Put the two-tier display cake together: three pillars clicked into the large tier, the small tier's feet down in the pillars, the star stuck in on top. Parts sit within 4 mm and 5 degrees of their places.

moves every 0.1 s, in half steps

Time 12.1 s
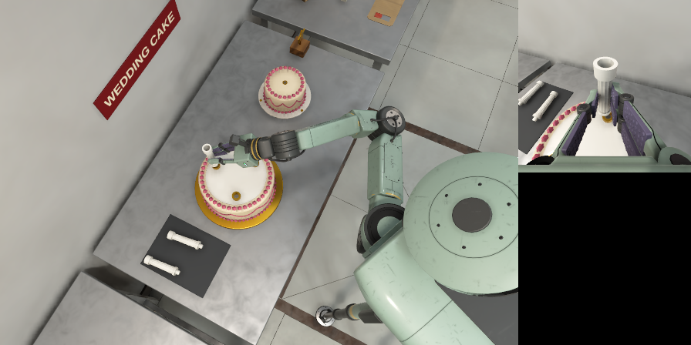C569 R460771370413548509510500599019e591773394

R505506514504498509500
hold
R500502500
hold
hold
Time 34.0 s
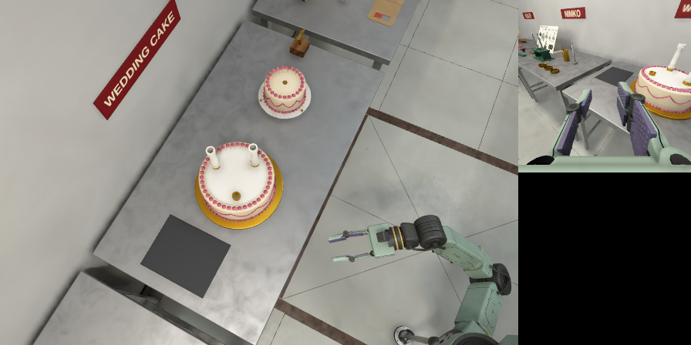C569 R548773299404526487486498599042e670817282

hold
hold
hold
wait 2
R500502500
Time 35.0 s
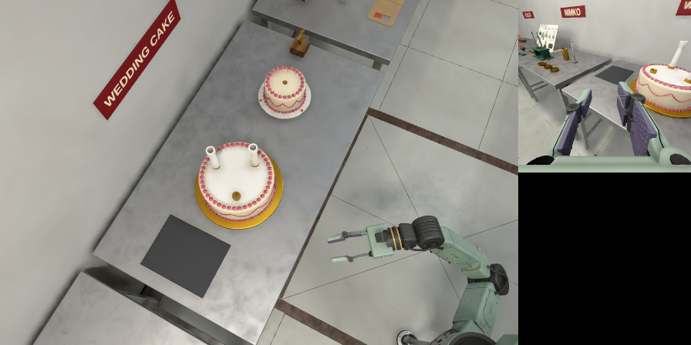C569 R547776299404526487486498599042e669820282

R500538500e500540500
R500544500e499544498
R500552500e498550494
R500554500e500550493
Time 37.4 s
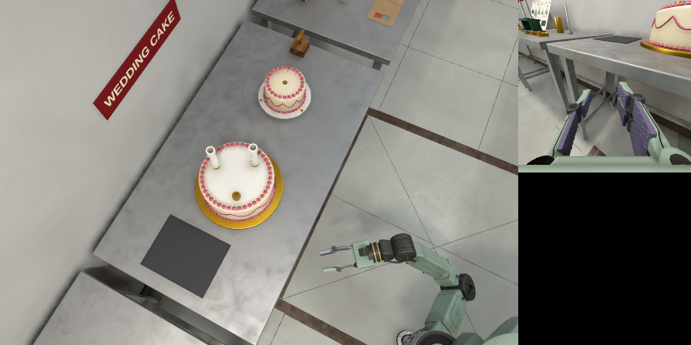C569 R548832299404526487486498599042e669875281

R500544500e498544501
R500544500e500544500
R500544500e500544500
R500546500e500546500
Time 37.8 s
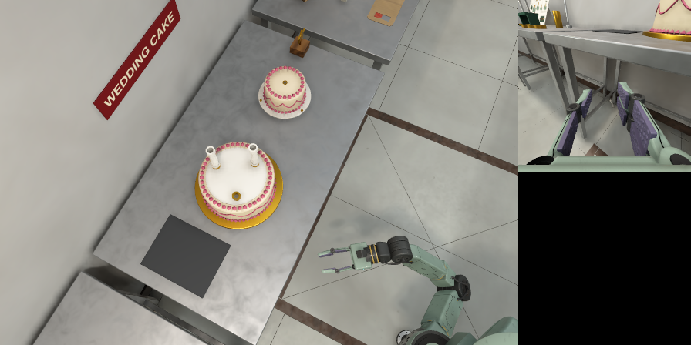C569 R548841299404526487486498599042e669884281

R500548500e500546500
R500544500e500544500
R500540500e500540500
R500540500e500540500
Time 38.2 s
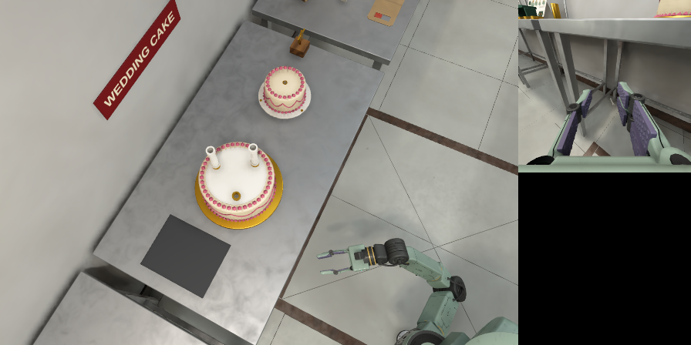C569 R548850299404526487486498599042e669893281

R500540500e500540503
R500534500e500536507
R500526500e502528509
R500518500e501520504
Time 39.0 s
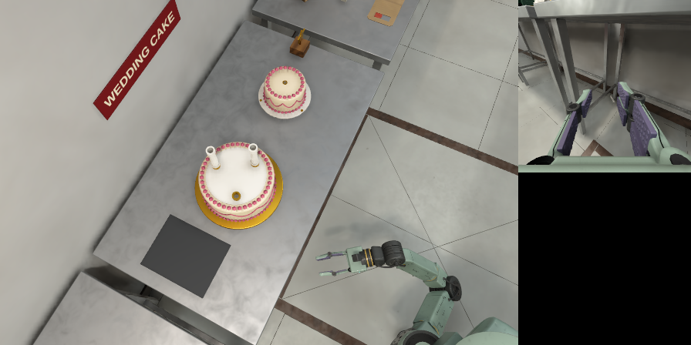C569 R547858299404526487486498599042e669902282

hold
R497502502496500501500
R491506504489502498500
R485510507479502496500
R480514510471504495500
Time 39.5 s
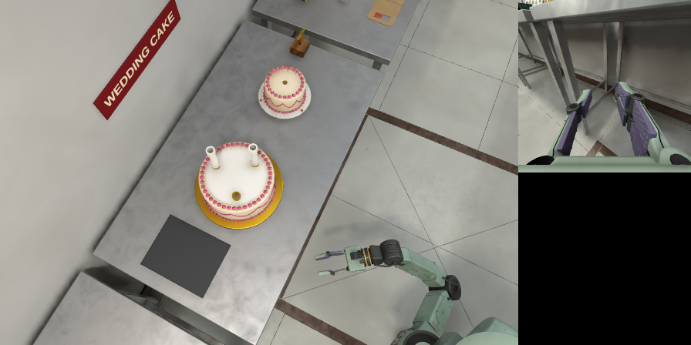C569 R546859300404526487487503599042e669901283

R472520513461506495500e494492515
R465528517452508494500e491488517
R460534520447508490500e489486521
R453542524438510487500e484486525
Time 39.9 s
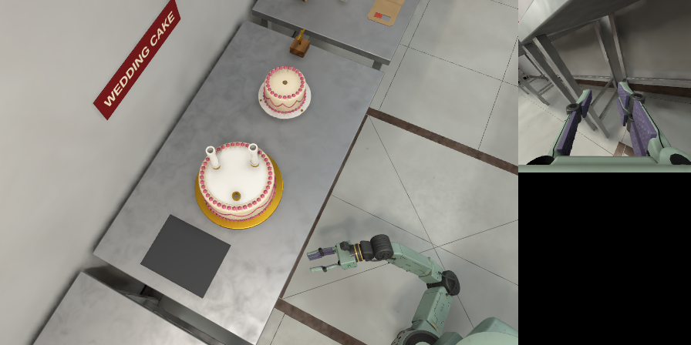C569 R539864303405526482493537593042e667899287

R449550526432512484500e482484529
R447560526428516482500e480482530
R444568525425520477500e479480531
R442578526419522473500e474480532
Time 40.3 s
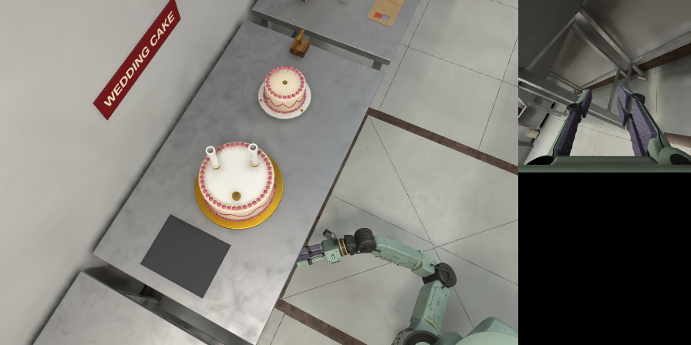C569 R528876308407529477509578562042e662896293

R442588529418524472500e473478533
R446598528420528471500e474476532
R449606529420532468500e471474532
R455614530419536463500e467474533
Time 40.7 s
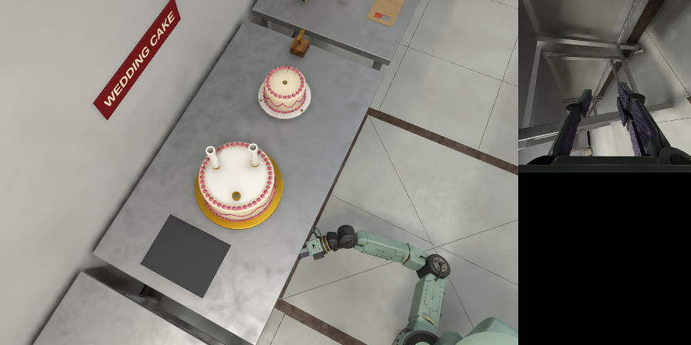C569 R518893313409534476531594514042e656892300

R463618531424538463500e466474531
R469622531428540465500e466472531
R477622535432544464500e465472529
R487618535436546466500e466470528
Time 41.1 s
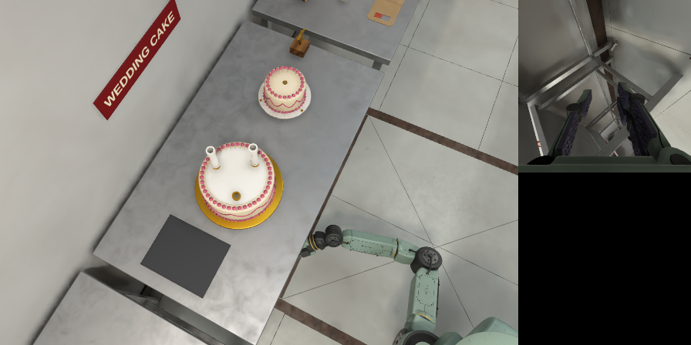C569 R509920320414546479550571450042e648887306

R495614539442546466500e465470527
R503610540447546467500e465472524
R509596541455544471500e466474521
R511588542461544475500
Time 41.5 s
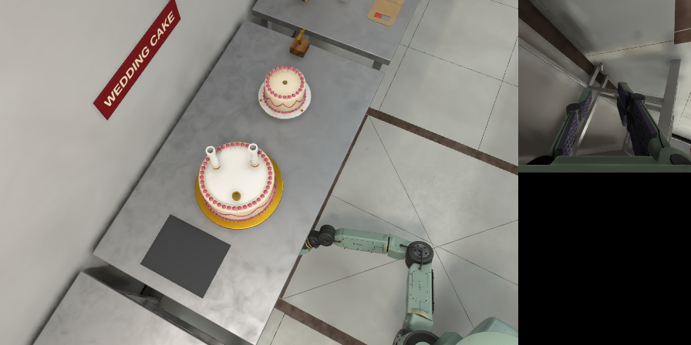C569 R509943328420558486539534414042e641883310

R514578542466542478500
R517570542471540482500
R517558539477536483500
R517546535482530486500
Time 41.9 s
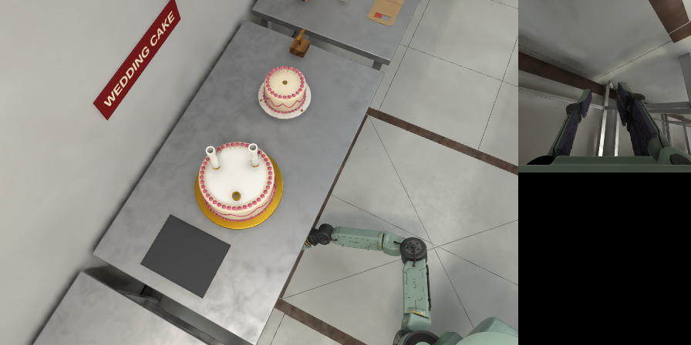C569 R512957337426566494516509402042e636879313

R515534529486524491500
R513528523490520493500
R508518517494514495500
R504508509496508495500
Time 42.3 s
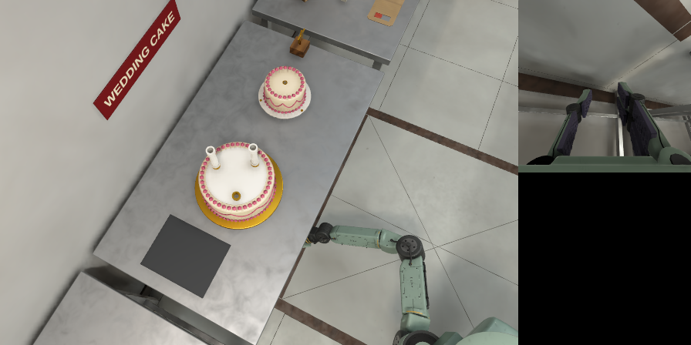C569 R515963342429570499502501400042e633876315

R502504503
R501500502500500500500
R500500500
hold
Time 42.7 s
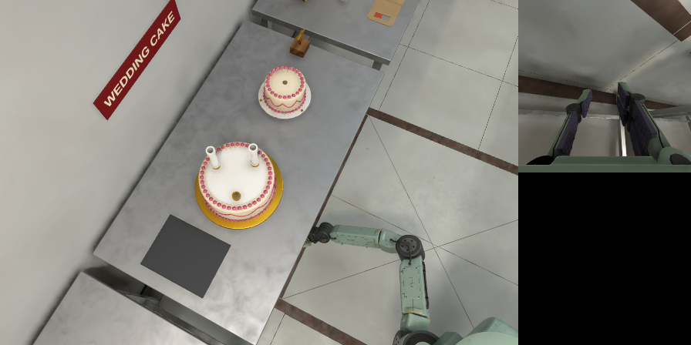C569 R515964342429571499501500400042e632876315

hold
hold
R500504500
R500514500e502518499
R500528500e502532499
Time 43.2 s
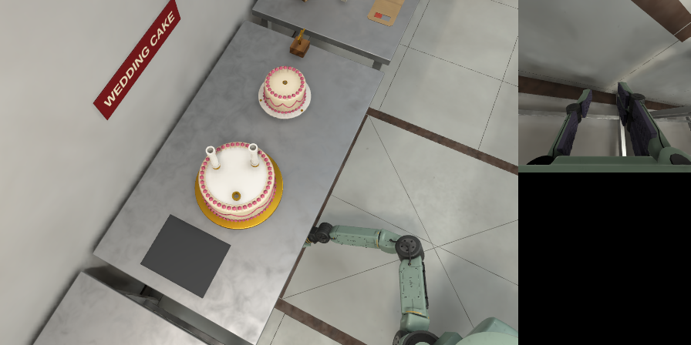C569 R515965342429571499501500400042e632877315

R500544500e500544500
R500552500e499550498
R500554500e499552498
R500550500e499548498
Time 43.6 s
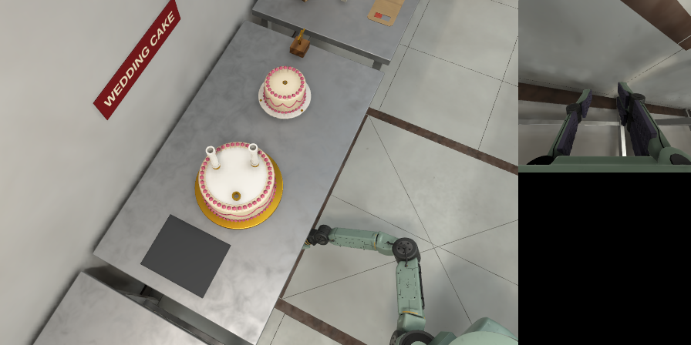C569 R515976342429571499501500400042e632887315

R500542500e500542500
R500540500e500540500
R500536500e501536502
R500542500e500542500
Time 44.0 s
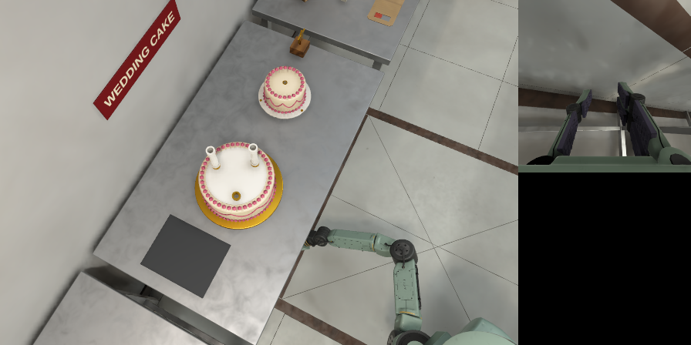C569 R515984342429571499501500400042e632895315

R500544500e500542500
R500542500e500542500
R500538500e501540502
R500534500e501536502
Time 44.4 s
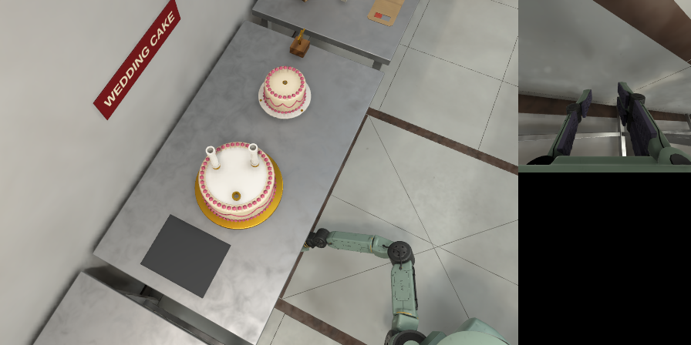C569 R515993342429571499501500400042e632904315

R500524500e502528503
R500510500
hold
hold
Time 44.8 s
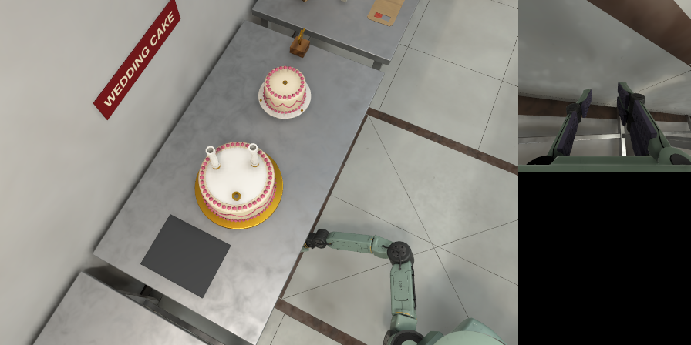C569 R515995342429571499501500400042e633908315

hold
hold
B502500501
B508500507
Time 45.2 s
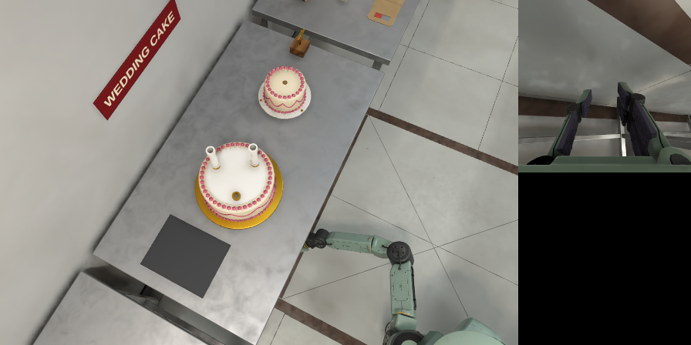C569 R514995342429571499501500400042e632908315

B519499517
B532499528
B544499539
B555500548
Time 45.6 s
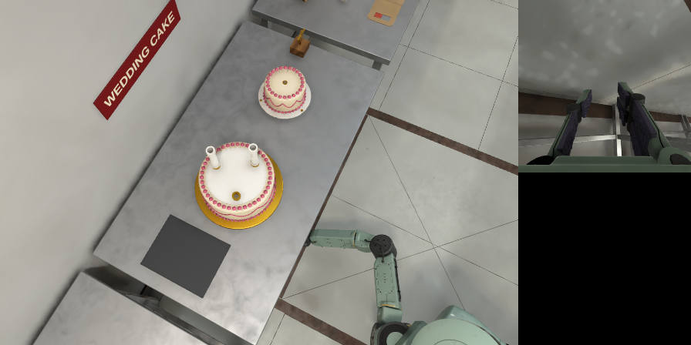C569 R497995341429571494508500400042e616908322

B561500555
B565500558
B568500561
B567500560
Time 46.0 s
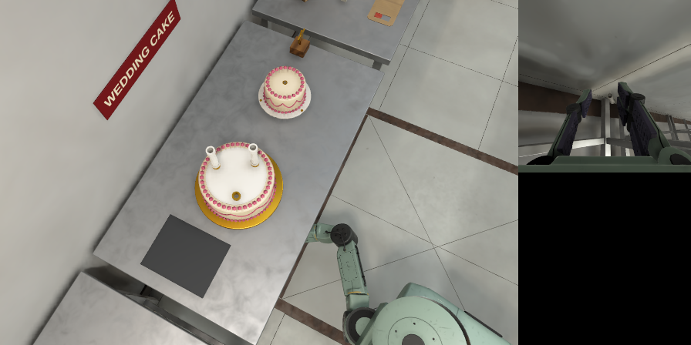C569 R451995332432571481527500404042e577908335

B563500557
B556500550
B547500542
B537500533
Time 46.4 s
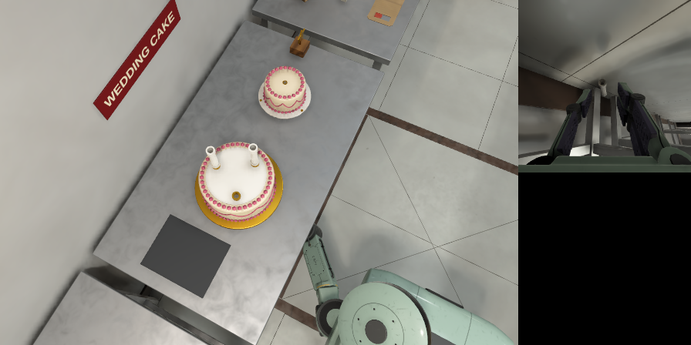C569 R418995320435571472540500408042e540908340

B524499522
hold
hold
hold
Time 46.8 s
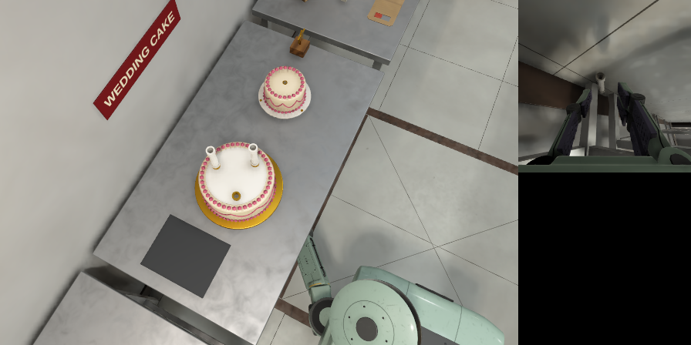C569 R412995317436571470542500409042e530908340

hold
hold
hold
R486508495500500497492
R468516491502500496500
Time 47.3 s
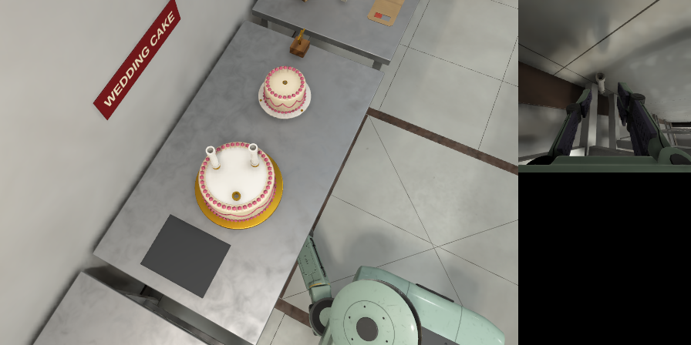C569 R412996317436571471542500409041e530908340

R445526484504500492500
R430534480506500488500
R421538475506502488500
R423538478506502488500
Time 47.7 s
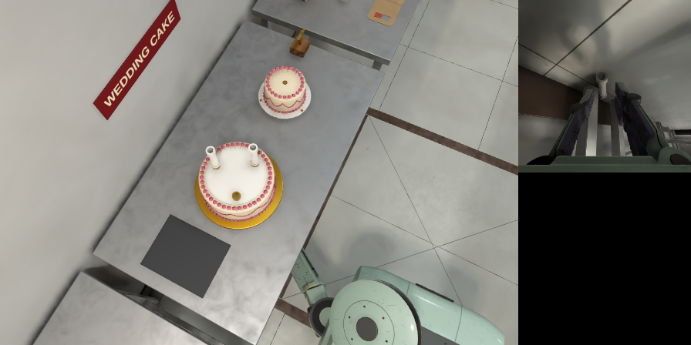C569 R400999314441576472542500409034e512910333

R437530483506502491500
R456522488505502494500
R476510495
hold
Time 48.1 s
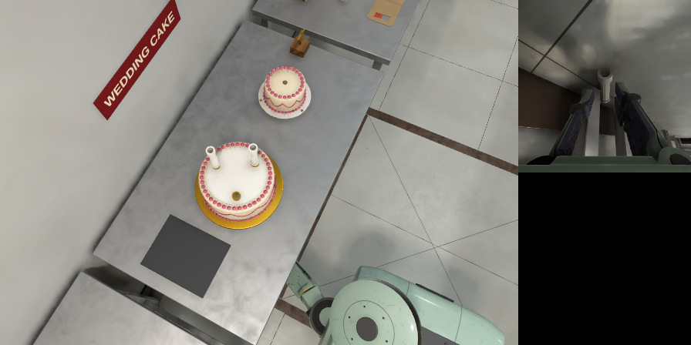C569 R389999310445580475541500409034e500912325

R500500500500500500500
R500500500
hold
hold
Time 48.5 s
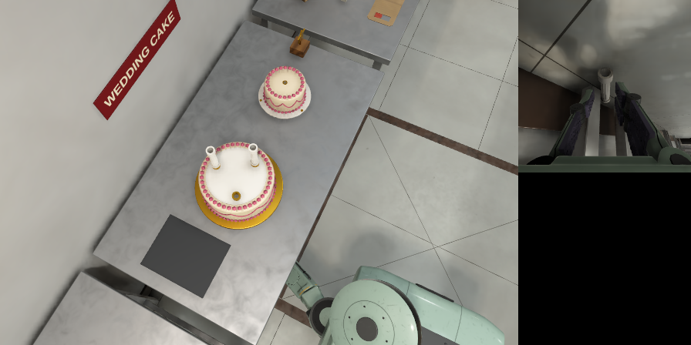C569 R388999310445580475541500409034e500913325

R491510494
R480522490
R468536484
R462540486500500500466
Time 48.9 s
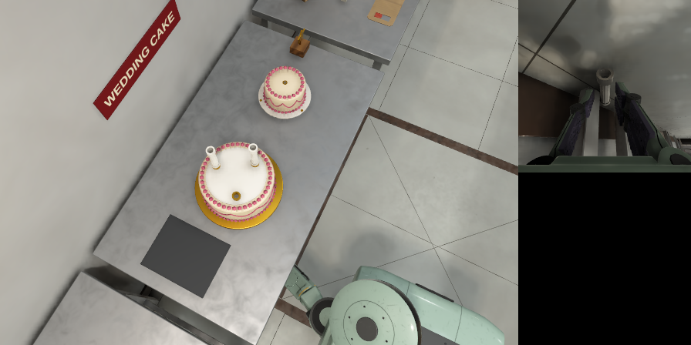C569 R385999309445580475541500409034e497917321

R470536487
R485524494
R494510499
hold
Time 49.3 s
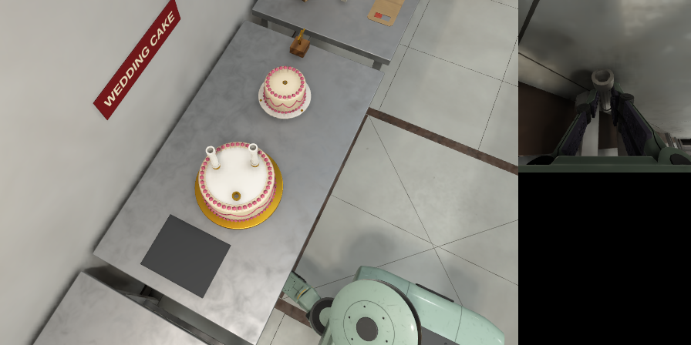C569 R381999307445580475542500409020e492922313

hold
R507498502
R518492507
R529482515
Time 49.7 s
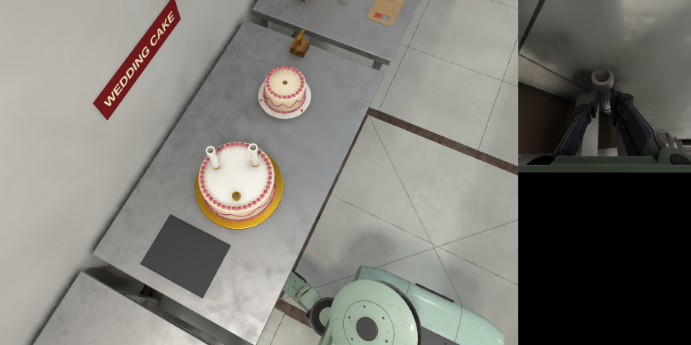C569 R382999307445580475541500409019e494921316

R540472520500498500500
R551464521501496502500
R557458522504494502500
R560452520508490504500
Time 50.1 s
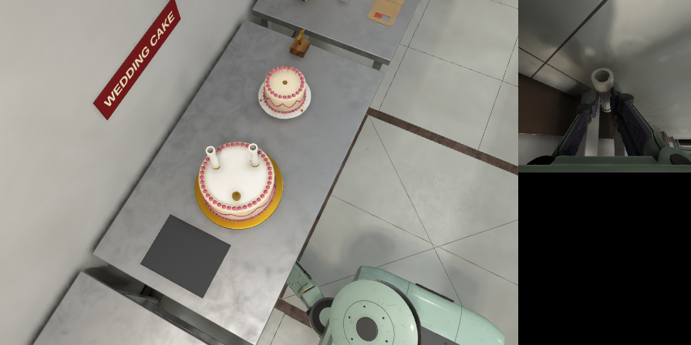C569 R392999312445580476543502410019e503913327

R561444517513482508500e561446554
R562434513518476511500
R560432510521472511500
R563428510524470515500
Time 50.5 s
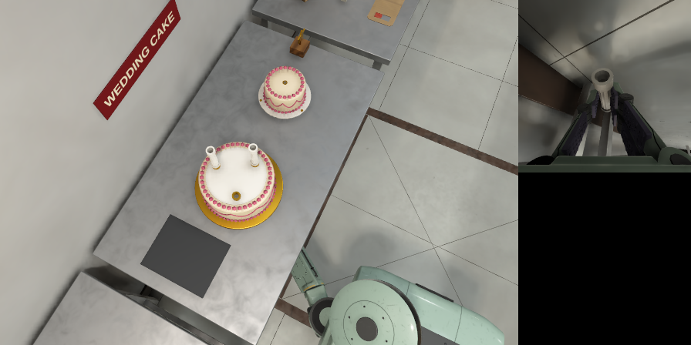C569 R403998314443579477553514416019e515899337

R563428510524468515500
R564428509524468515500
R560428507524470515500
R562428508525470513500
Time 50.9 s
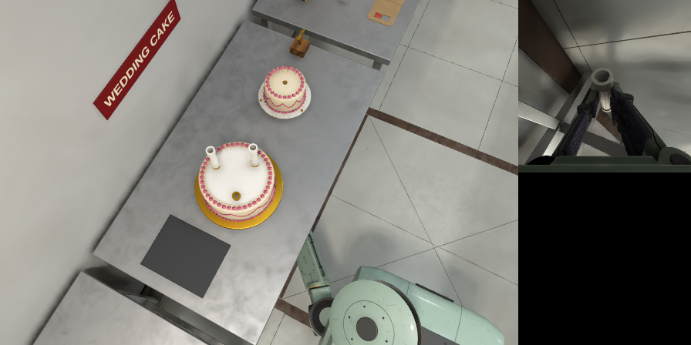C569 R418982317439576478568535436019e529885343

R560428510525468513500
R560428510524468515500
R559430508524470515500
R562426508525470516500
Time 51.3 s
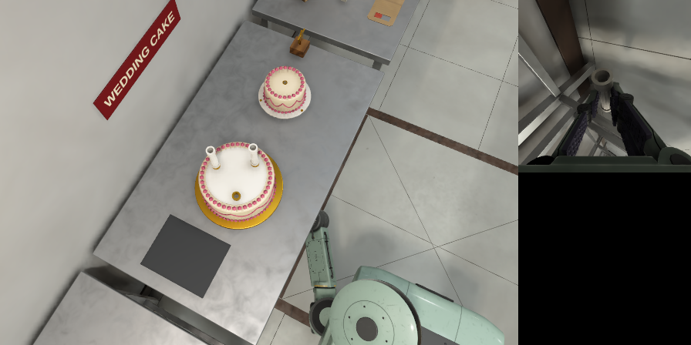C569 R431967319436574478575552459019e546874345

R562428508524470515500
R563428510524468515500
R560430510524468515500
R560430510524470515500
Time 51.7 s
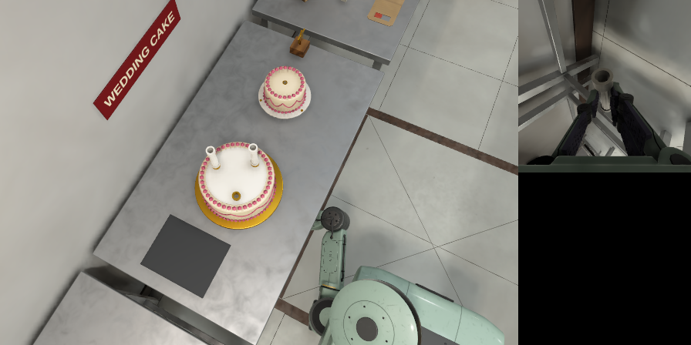C569 R443952321434571477575565486019e566872343

R560428510524470515500
R562426508525468516500
R562428508525468516500
R561430511524470515500
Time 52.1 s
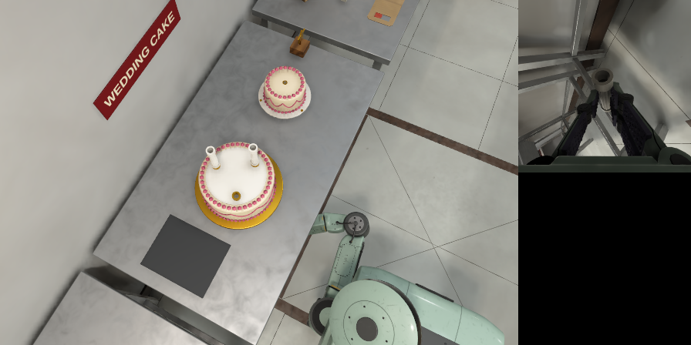C569 R456938322431568475567573513019e586874338

R561428511524470515500
R561428511524470515500e571538461
R558430511524470515500
R554434509522472513500
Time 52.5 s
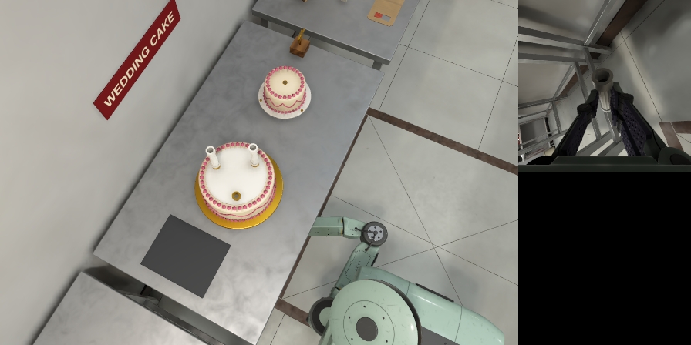C569 R469923325430566472555574539019e602880330

R552440508520474513500
R538456507514480509500
R525468506510486507500
R511484504
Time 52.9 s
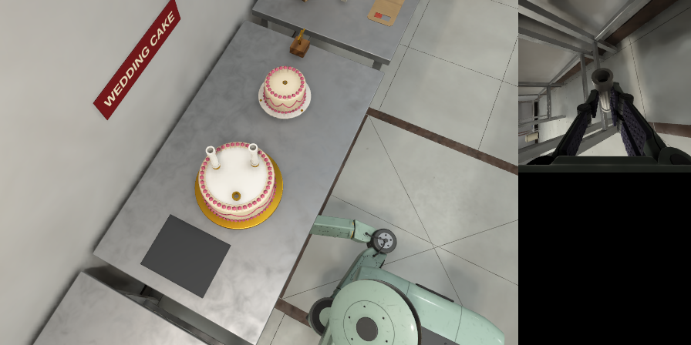C569 R477914326430565470544572554019e608883325

R504494502
hold
hold
B499498497
